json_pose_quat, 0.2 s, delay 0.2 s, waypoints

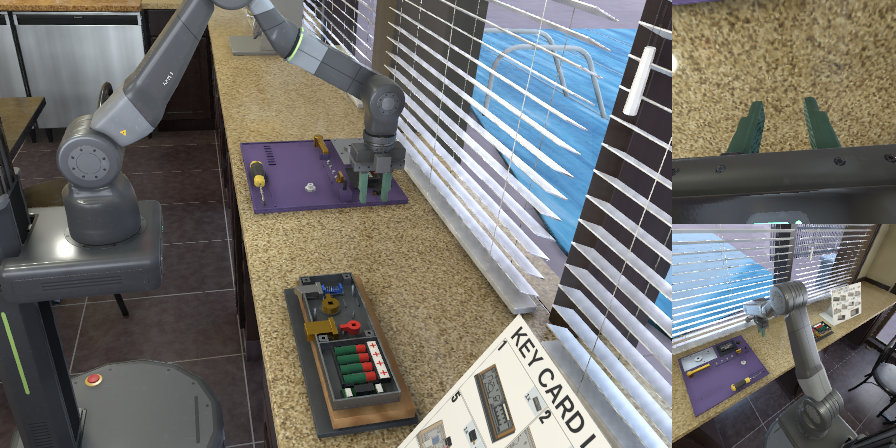R 637 -70 952, 0 -1 -100, 100 0 0, 38. Base. Camera 261 -1140 1544, 23 83 -51, 97 -24 5
{"arm": {"position": [0.637, -0.070, 0.952], "rotation": [0.001, 0.709, 0.705, -0.003], "gripper": 0.038}, "base": [0.000, 0.000, 0.000]}

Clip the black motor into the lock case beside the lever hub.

{"arm": {"position": [0.665, 0.000, 0.952], "rotation": [0.001, 0.597, 0.802, -0.001]}}
